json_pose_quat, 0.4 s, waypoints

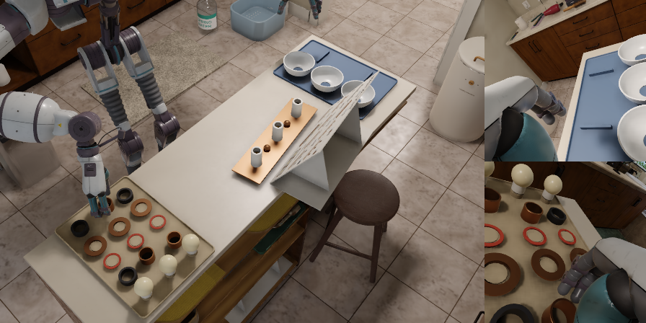R 631 -397 44, 0 1 -100, 83 -56 -1, 54, tips 21 21 153, 34 95 155, 9 95 154. L 382 612 194, 0 0 -100, -70 -71 0, 119, tips 22 14 152, 34 -130 153, 9 -130 155. Camera 1557 -551 1267, -50 38 -78, 60 80 0
{"right": {"position": [0.631, -0.397, 0.044], "rotation": [0.005, -0.884, -0.467, 0.000], "gripper": 0.054, "thumb": [0.021, 0.021, 0.153], "index": [0.034, 0.095, 0.155], "middle": [0.009, 0.095, 0.154]}, "left": {"position": [0.382, 0.612, 0.194], "rotation": [0.001, 0.925, -0.381, 0.003], "gripper": 0.119, "thumb": [0.022, 0.014, 0.152], "index": [0.034, -0.130, 0.153], "middle": [0.009, -0.130, 0.155]}}

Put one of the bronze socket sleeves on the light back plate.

{"right": {"position": [0.632, -0.398, 0.035], "rotation": [0.003, -0.884, -0.467, 0.000]}, "left": {"position": [0.382, 0.613, 0.194], "rotation": [-0.001, 0.924, -0.383, 0.001], "index": [0.034, -0.130, 0.154]}}
